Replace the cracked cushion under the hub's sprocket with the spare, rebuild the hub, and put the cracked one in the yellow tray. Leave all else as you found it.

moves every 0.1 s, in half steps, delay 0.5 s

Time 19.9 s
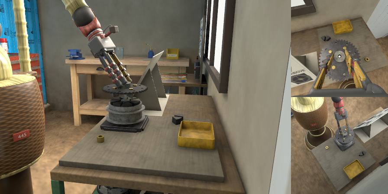C515 R478542471554581477460500408042e378404477

R519480437500512498500
R522506421500514498500
R522524412500516500500
R520540411500516500500
R520546415498514498500
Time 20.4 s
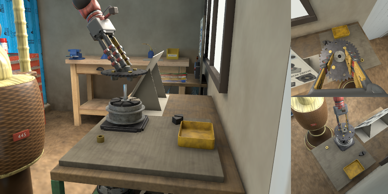C515 R478527468553581475457500410042e372394475

R520552421498514498500
R518554425498514498500
R517560428500512498500
R516564432499512496500
R513568439499512496500
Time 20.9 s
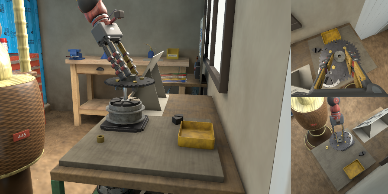C515 R485535447549582470447501415042e381397471

R510568447498512498500
R507562462498508498500
R505552475498506498500
R500534488500504498500
R497516494500504498500e523524494
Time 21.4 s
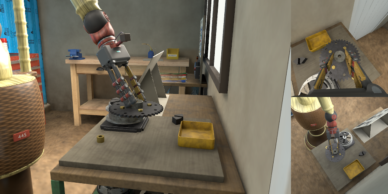C515 R491553428546581464437501422042e395410465

R496500499e516512497
Re516504497
hold
hold
hold
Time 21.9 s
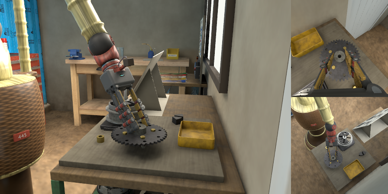C515 R493569420543581461433500426042e404425461

hold
R498490502
hold
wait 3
R496494501
R496500499
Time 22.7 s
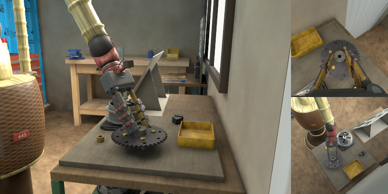C515 R493569421543581460432500427042e405426461

R496504499
R496502499
R494500501
R494500501
R496502501
R496502501
hold
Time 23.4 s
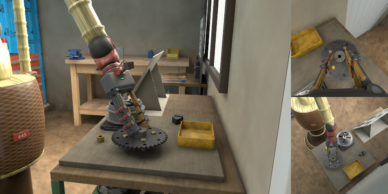C515 R493571420543581460432500427042e405427460

R496492501
hold
hold
hold
hold
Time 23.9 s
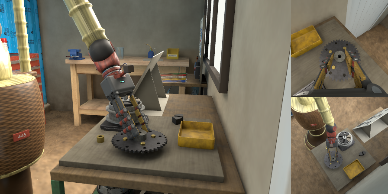C515 R493573420543581460432500426042e406429460

hold
R496496499500500498539
hold
hold
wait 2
R496500501
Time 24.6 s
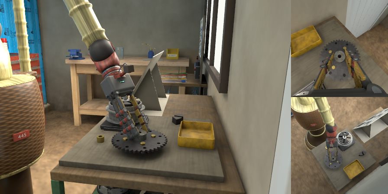C515 R493573420543581460432500426042e406429460

hold
hold
hold
hold
R496492499
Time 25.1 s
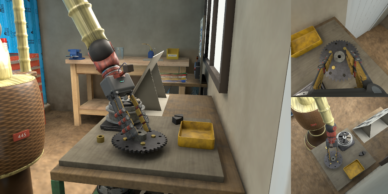C515 R493572420544580460432500426055e406429460

R496484499
R496472501502502500500
R496462501506506499500
R497456507512514498500
R497450519520526496500
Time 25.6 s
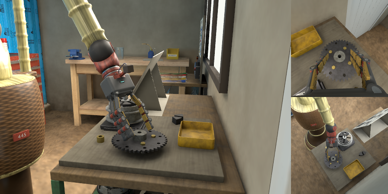C515 R493573420544580460432500426082e406429460

R497446537529540494500
R496440554535550493500
R494436566538554495500
R493436573538556495500
R494442576536558497500
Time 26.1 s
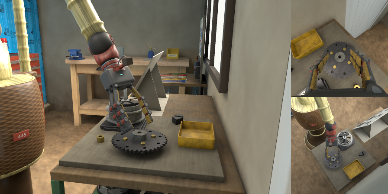C515 R493566421543581461429504430082e404423461

R493448579536560499500
R493454583535560502500
R493458583533560502500
R495466582531562504500
R495472580529564505500
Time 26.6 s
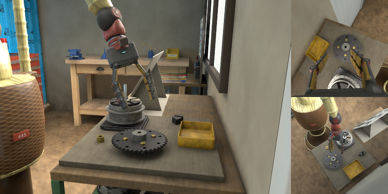C515 R492551434533589469408524469082e405406465

R495486580528564507500
R494498576524564508500
R493518573522562510500
R494542564520560510500
R496562552518554511500
